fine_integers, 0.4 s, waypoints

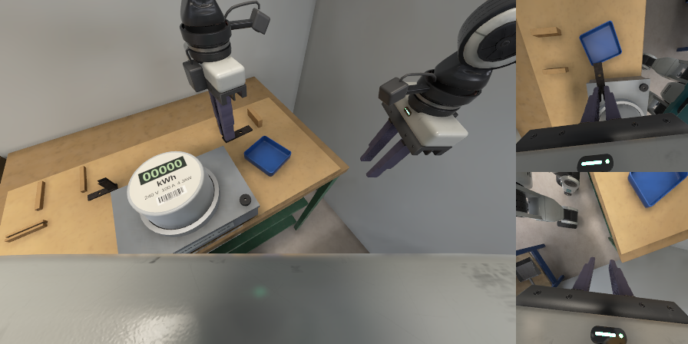R 373 -268 141, 1 0 -100, 100 -1 1, 35. L 439 73 184, -1 0 -100, -83 -56 0, 12. Base. Head 0 57. Camera 140 0 475, 54 0 -84, 0 -100 0
37336,-26776,14133,22249,22133,67,3452,43922,7287,18396,27733,-14750,-88,1182,0,0,0,-15,10016

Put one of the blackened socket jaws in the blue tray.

37331,-26775,14140,22258,22142,80,3452,48176,428,9593,29328,-11255,48,43,-1,3,-1,-17,9997
